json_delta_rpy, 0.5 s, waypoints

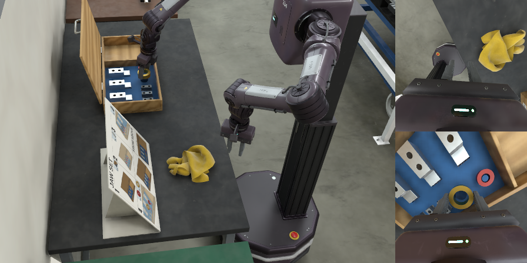R 601 -342 66, 15 -8 -98, -49 -87 0, 57. L 314 261 147, 0 0 -100, 87 -50 -1, 32. Base. Camera 678 1366 1348, -14 -70 -70, -99 15 5

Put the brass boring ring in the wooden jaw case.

{"right": {"position": {"x": 0.1, "y": 0.9, "z": -11.9}, "grip": 0.43}, "left": {"position": {"x": 0.0, "y": 0.1, "z": 0.0}}, "base": {"forward": 0.0, "left": 0.1, "turn_left": 0.0}}
